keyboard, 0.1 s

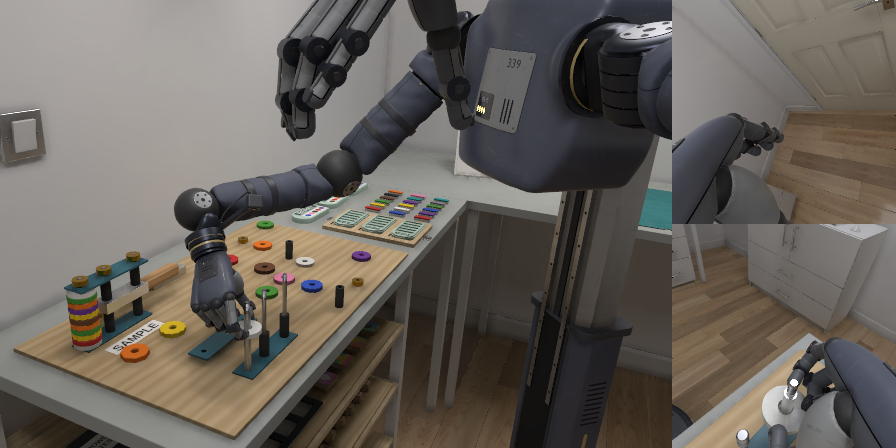R -119 485 802, 47 88 0, -1 0 -100, 24, tips 16 20 106, 16 74 108, 6 45 65, -10 42 58, -21 41 52. L 33 61 379, 0 100 0, 96 0 29, 96, tips 15 12 123, 21 -106 124, 4 -106 125, -13 -107 122, -28 -104 102. Camera 1423, 1 35 94, 100 -4 0

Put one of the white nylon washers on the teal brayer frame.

R> f14 x15
